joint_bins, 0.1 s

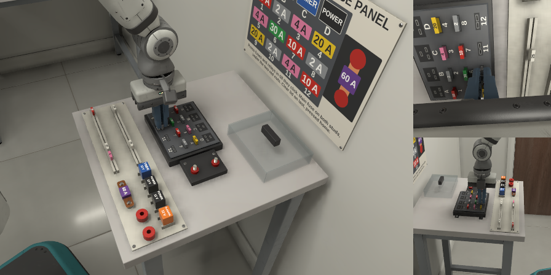R joints 15 34 115 0 31 94, 522 -123 41, 1 0 -100, -95 33 -1, 4. Torso joints 485. Camera 153 -598 626, 51 46 -73, 70 -71 5

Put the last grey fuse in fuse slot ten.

128 127 128 128 128 128 1 128
